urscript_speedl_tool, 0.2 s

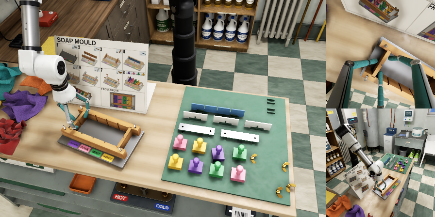R -410 858 677, -1 100 1, 91 2 -41, 44, tips 0 -18 199, 29 17 200, -29 17 200. Base. Camera 914, -5 76 64, 100 6 0

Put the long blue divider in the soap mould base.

speedl(in_tool([0.001, -0.001, -0.078, 0.00, 0.00, 0.00]), a=5)
rq_move(192)
set_thumb([0.000, 0.000, 0.000])
set_index([0.000, 0.000, 0.000])
set_middle([0.000, 0.000, 0.000])
set_base([0.000, 0.000, 0.00])
